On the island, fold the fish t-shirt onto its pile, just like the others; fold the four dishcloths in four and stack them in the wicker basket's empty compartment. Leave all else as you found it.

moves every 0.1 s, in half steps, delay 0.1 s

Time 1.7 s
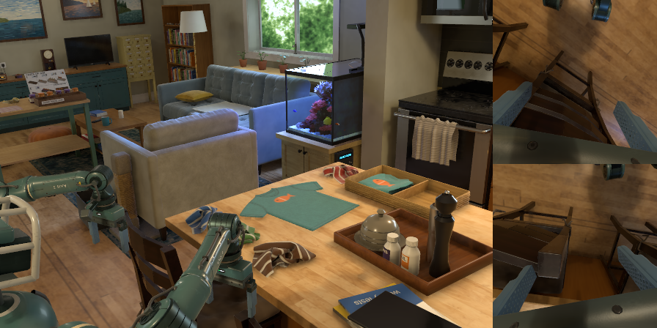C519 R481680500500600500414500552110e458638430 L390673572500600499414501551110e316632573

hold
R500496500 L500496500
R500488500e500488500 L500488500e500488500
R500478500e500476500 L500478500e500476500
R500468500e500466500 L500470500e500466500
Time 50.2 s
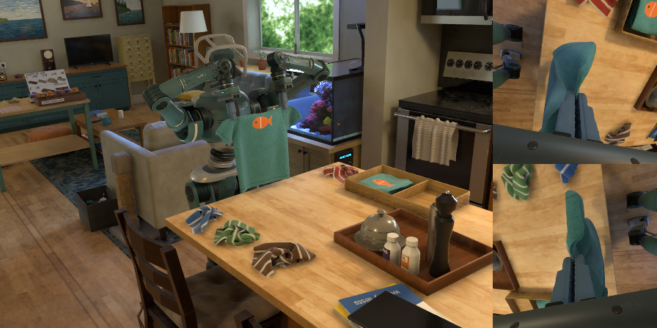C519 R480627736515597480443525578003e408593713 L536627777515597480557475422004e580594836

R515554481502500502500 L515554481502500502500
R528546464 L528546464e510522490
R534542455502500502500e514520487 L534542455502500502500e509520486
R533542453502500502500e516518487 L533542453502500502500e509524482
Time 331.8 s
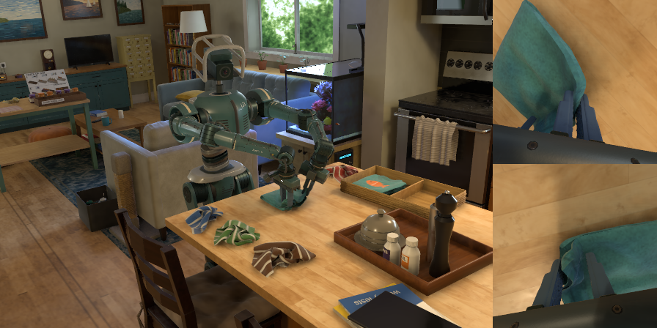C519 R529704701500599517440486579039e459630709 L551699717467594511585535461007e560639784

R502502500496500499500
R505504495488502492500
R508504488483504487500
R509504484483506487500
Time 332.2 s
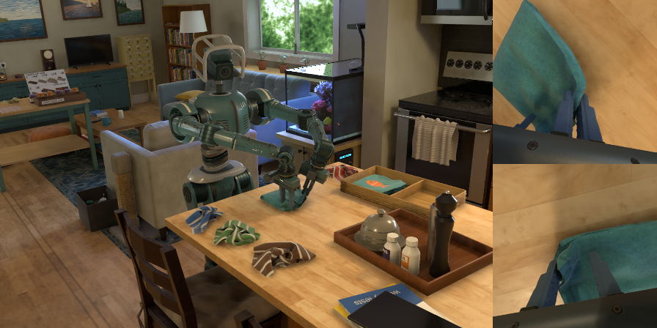C519 R530705700504599511441493580040e456628708 L551699717467594511585535461007e560639784

R511502484488506490500
R515500481490506492500
R514500479488506492500
R511500482491506494500
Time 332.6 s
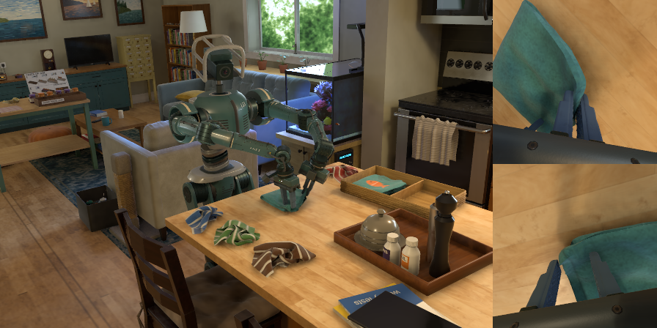C519 R532705696512599501444505583040e455627708 L551699717467594511585535461007e560639784

R509498482493508495500
R509500482493508495500
R509500486493506495500
R505500493
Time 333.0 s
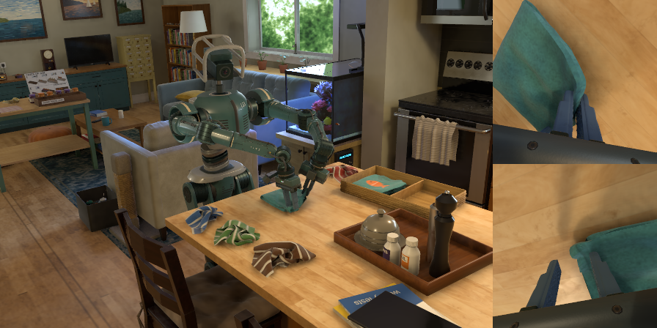C519 R535705693516599495449513585040e456627708 L551699717467594511585535461007e560639784

R502500498
hold
hold
R498490498502510502508
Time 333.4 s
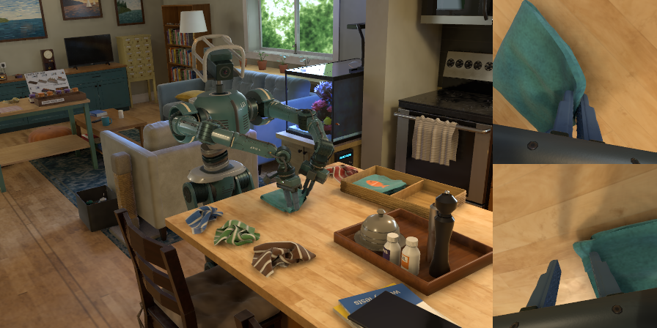C519 R535705692516598493450514585040e456627708 L551699717467594511585535461007e560639784

R495482497507520505500e503486506
R493478497509522504500
R494478499509520504500
R495486505513520506500
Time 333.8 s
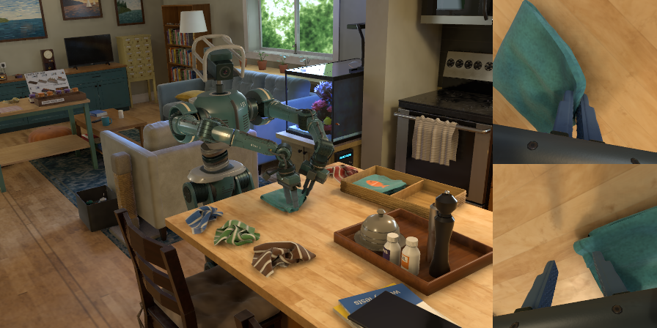C519 R534700691512599497463507593048e456625709 L551699717467594511585535461007e560639784

R494496511518518507500
R492502512518518507500
R492502512518518507500
R492502512518518507500
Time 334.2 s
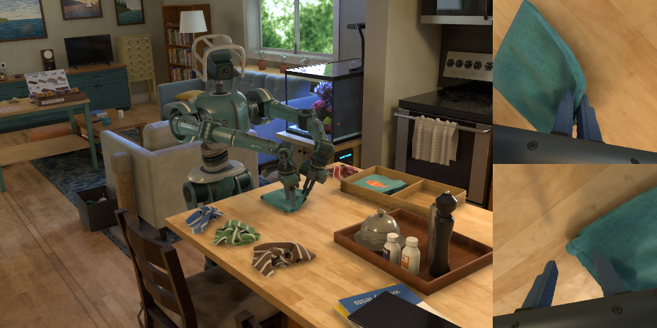C519 R532700694508599509477493597048e458627709 L551699717467594511585535461007e560639784

R492500512518518507500
R492500512520518506500
R494500511517518505500
R495500507511510504500
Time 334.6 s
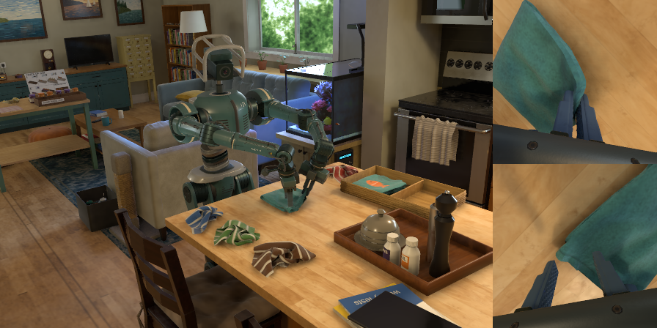C519 R531700696506598521492479597048e459630709 L551699717467594511585535461007e560639784

R498500502
R500500502500500500500
hold
R500500498
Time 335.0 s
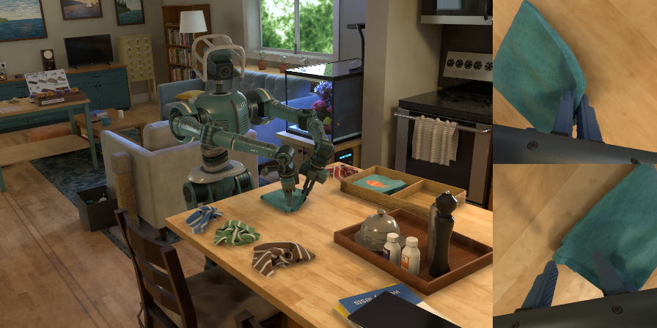C519 R530700697505597523493477597048e459630709 L551699717467594511585535461007e560639784

hold
R500502500500502500500
R494508499496512503500
R487514498494522503500e488484492
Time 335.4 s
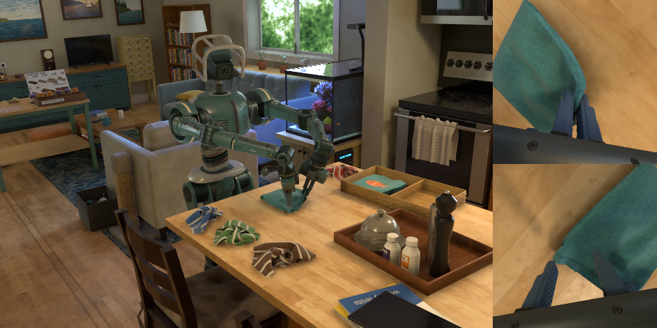C519 R530701697505597522497478598048e458630709 L551699717467594511585535461007e560639784

R487514496493526504500e486482493
R487514498493526505500
R492518500496516503500
R498518498
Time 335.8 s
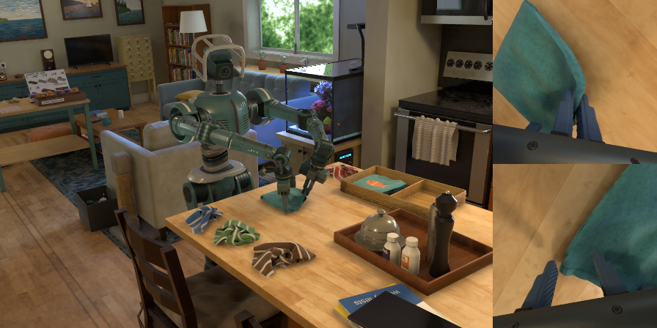C519 R527704696506598517514483597048e455628708 L551699717467594511585535461007e560639784

R500518498
R500520500500500500500
R500520502
R500518500
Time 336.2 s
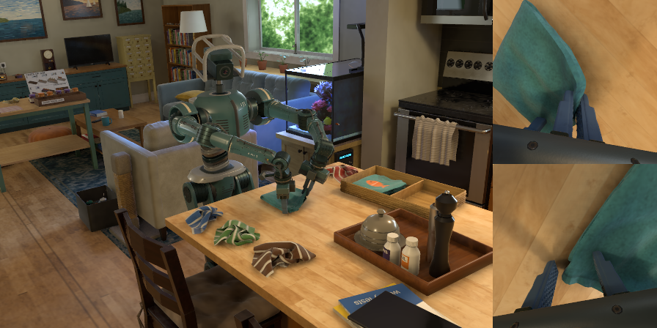C519 R527709696506598517514483597048e456631708 L551699717467594511585535461007e560639784

hold
R500504500
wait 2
R501502506504500501483
R502502510508500500500
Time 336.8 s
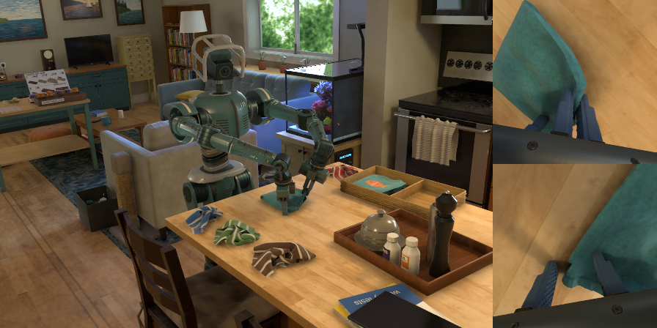C519 R527710696506598517515483597048e456632708 L551699717467594511585535461007e560639784

R502502512512500498500
R502502510512500498500
R501502506508500498500
hold
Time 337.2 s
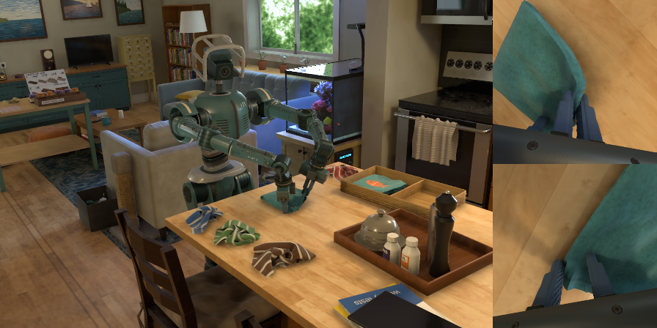C519 R528710698507597524515475596031e456634708 L551699717467594511585535461007e560639784

L502500500
hold
hold
R501502506506498499488
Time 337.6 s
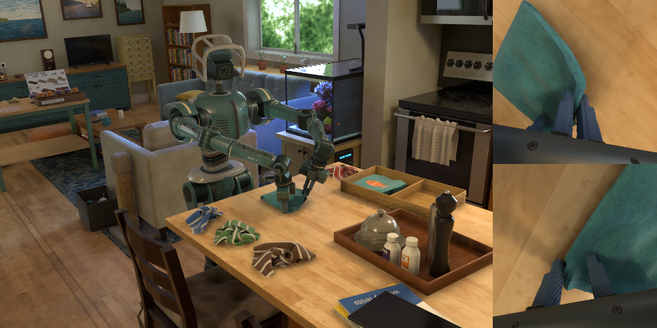C519 R528709698507597524514475596031e456634708 L551699717467594511585535461007e560639784

R502502510512498498500
R502502508514500497500
R501502506512500498500
hold
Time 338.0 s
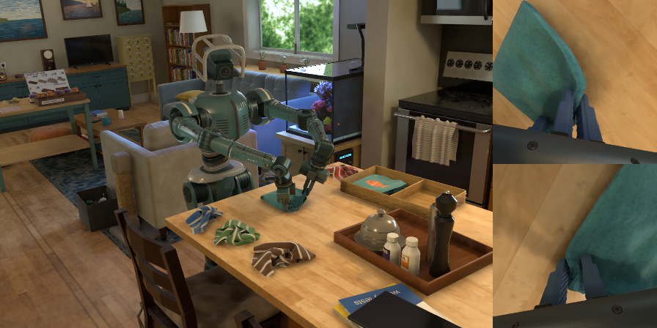C519 R528709699508595532513468594019e456636708 L551699717467594511585535461007e560639784

hold
hold
R499504506506500499490
R500504510512500500490
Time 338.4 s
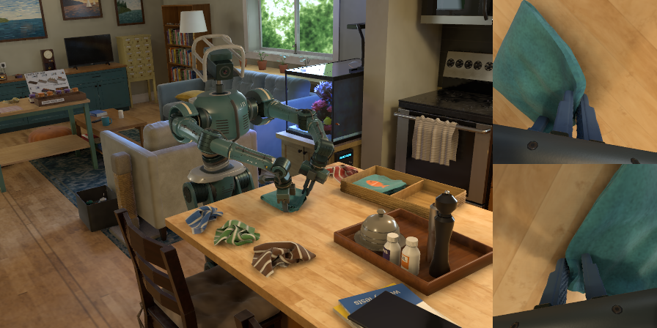C519 R528709700509594533513466593020e456637708 L551699717467594511585535461007e560639784

R502504508510500500490
R501504504504500499495
R500504502500500500495
hold
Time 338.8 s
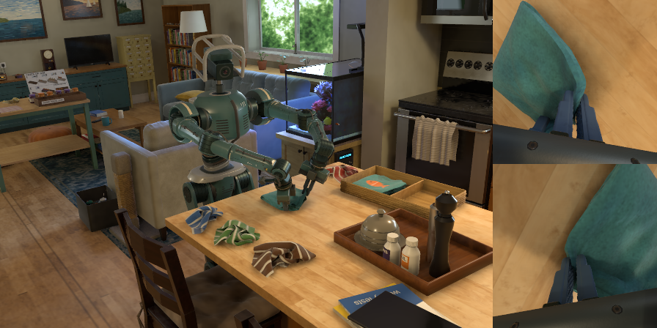C519 R528710701509592539513460591006e457638708 L551699717467594511585535461007e560639784

hold
R500490500496496501500
R500478500494490501500
R500470500494488501500
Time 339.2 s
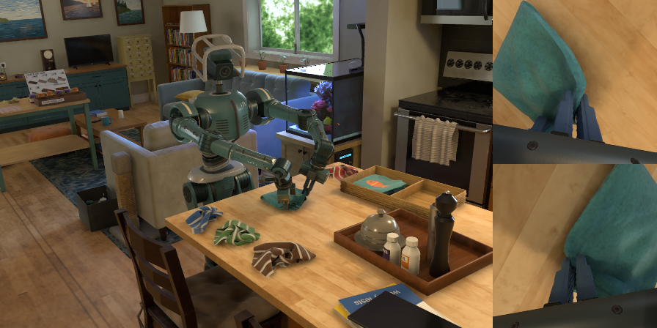C519 R528707701507593537510462592006e457637708 L551699717467594511585535461007e560639784

R500468502496490501500
R502468502496490499500e502474502 Le500500500
R502472502496490499500
R500482502498494500500
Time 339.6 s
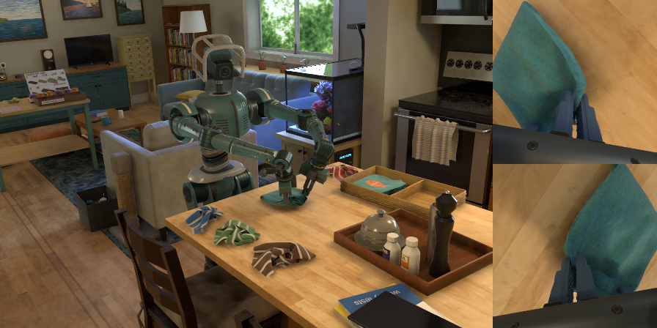C519 R529701701505594534503466594006e458632709 L551699717467594511585535461007e560639784

hold
hold
hold
hold
R498490502500490492500 L498492502494508501500
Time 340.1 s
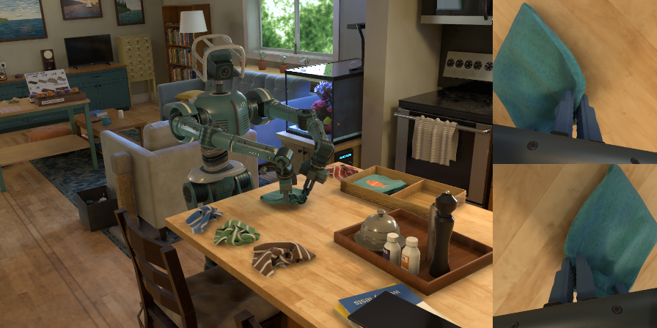C519 R528700702504594534502466594006e458632709 L551699717467594511585535461007e560639784

R497480505501480484500 L495482505487514505500
R497476505500478482500 L495478507485516507500e529484525
R497478505502478481500e471488489 L495478507487518507500
R494478503502478479500e471490485 L497478507487518505500
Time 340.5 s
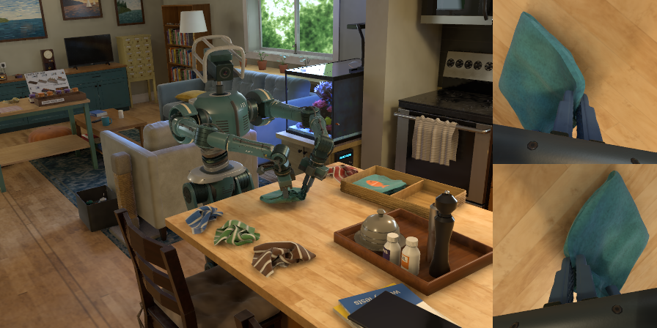C519 R528696703511592536483466592006e452630706 L550695718464593506579534448007e566636789

R495476505500478480500e469494486 L495478505485518505500e525494522
R495480507502478481500e474498491 L495482507485518507500
R497478505502478481500 L497480507487518507500
R497478505502478481500 L497476507487518505500
